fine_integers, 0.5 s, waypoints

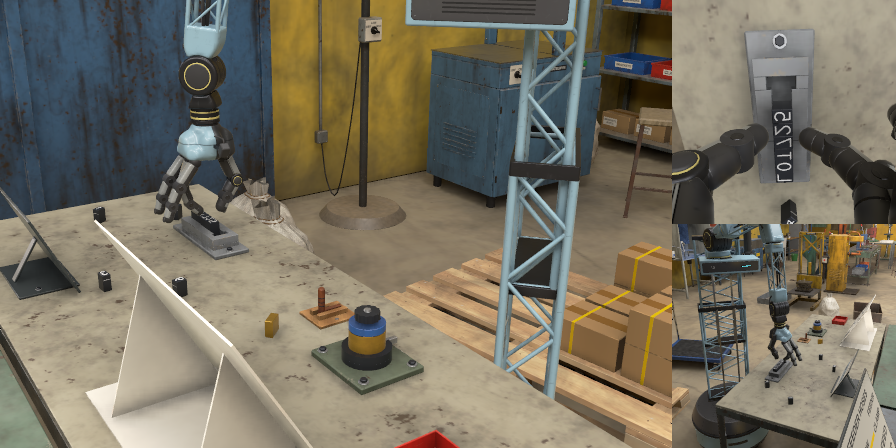R 584 242 88, -1 3 -100, 71 70 1, 28, tips 0 -27 176, 30 100 174, 0 24 177, -30 100 173. Camera -113 1720 651, 25 -90 -35, -96 -27 0
58370,24210,8772,-12029,-28831,-367,2761,0,-2658,17552,3034,10016,17406,0,2433,17748,-3034,10016,17329

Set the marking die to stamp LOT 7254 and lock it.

62643,20762,9667,-21094,-23303,-450,3867,0,-3253,17542,3034,12383,15727,0,2995,17756,-3034,12401,15753
